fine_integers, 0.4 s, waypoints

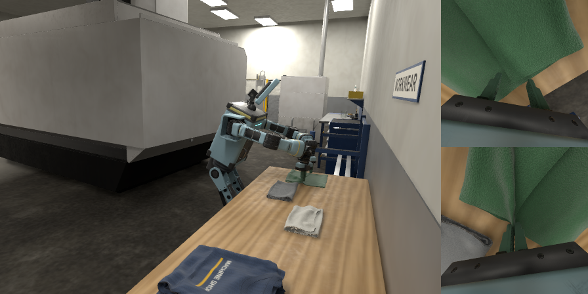R 539 -148 835, 0 -1 -100, 70 71 -1, 4. L 551 102 835, 0 1 -100, -58 82 1, 53. Base. Camera 756 -2111 1449, -39 90 -20, 92 40 2
53932,-14762,83512,-11934,-29060,110,449,55054,10154,83530,-9485,29864,166,5287,0,0,0

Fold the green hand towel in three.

53940,-14761,83496,-11973,-29042,116,0,55117,10067,82037,-9478,29867,151,5287,6,0,0
